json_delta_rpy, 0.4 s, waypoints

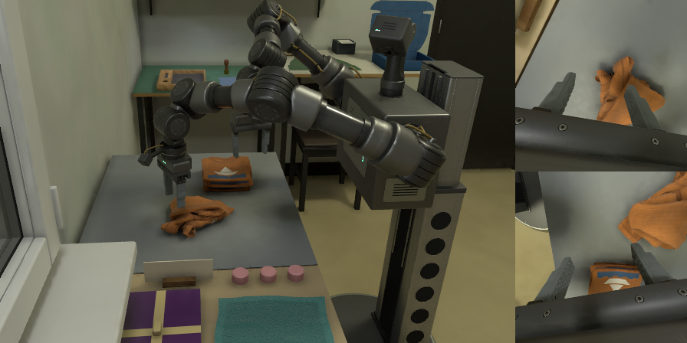R 433 -50 207, 0 0 -100, 96 28 0, 80. L 650 101 144, 1 0 -100, 43 -90 0, 69. Base. Camera 584 1256 770, -12 -89 -43, -99 12 3

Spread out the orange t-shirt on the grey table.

{"right": {"position": {"x": 28.0, "y": -11.8, "z": -42.7}, "rotation": {"roll": 0.0, "pitch": 0.0, "yaw": -19.3}, "grip": 0.66}, "left": {"position": {"x": 12.5, "y": -14.7, "z": -19.1}, "rotation": {"roll": -0.2, "pitch": 0.2, "yaw": -6.0}, "grip": 0.56}}
